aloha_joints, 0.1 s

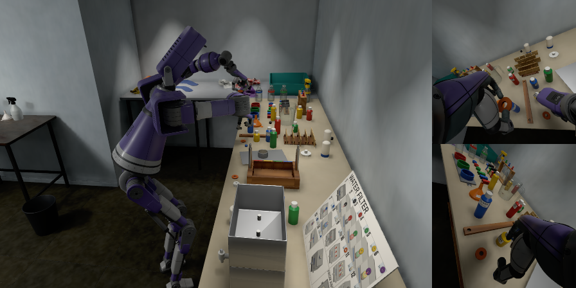R joints 115 7 -104 88 52 -67 84, 546 103 96, 0 0 -100, 98 18 0, 27, tips 16 18 106, 16 77 107, 6 44 74, -10 40 66. L joints 130 51 -84 99 80 -82 44, 560 198 306, -10 1 -99, -99 9 10, 17, tips 17 -24 107, 17 -68 108, 6 -45 64, -10 -42 57. Torso joints 431. Base. Camera -189 -1449 818, 30 85 -43, 94 -35 -4
[2.264, 0.882, -1.466, 1.722, 1.393, -1.439, 0.762, 0.17, 0.017, -0.024, 0.107, 0.017, -0.068, 0.108, 0.006, -0.045, 0.064, -0.010, -0.042, 0.057, 2.012, 0.120, -1.823, 1.542, 0.906, -1.170, 1.458, 0.29, 0.016, 0.018, 0.106, 0.016, 0.077, 0.107, 0.006, 0.044, 0.074, -0.010, 0.040, 0.066, 0.431, 0.000, 0.000, 0.000]

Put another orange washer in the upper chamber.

[2.265, 0.880, -1.466, 1.723, 1.392, -1.441, 0.764, 0.02, 0.017, -0.027, 0.106, 0.018, -0.063, 0.106, 0.006, -0.045, 0.064, -0.010, -0.042, 0.057, 1.945, 0.021, -1.864, 1.405, 0.860, -1.121, 1.487, 0.29, 0.016, 0.017, 0.106, 0.016, 0.077, 0.107, 0.006, 0.044, 0.075, -0.010, 0.040, 0.066, 0.431, 0.000, 0.000, 0.000]
